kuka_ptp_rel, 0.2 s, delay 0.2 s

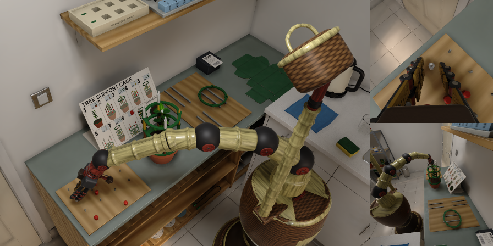R joints -63 54 17 42 -2 37 3, 472 840 82, 24 43 -87, 87 -49 0, 32. Torso joints 175. Camera -411 935 1463, 54 -39 -75, -53 -85 6

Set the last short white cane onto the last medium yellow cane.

PTP_REL {A1 0.03, A2 1.89, A3 -0.52, A4 -1.33, A5 0.03, A6 -0.02, A7 -0.05}
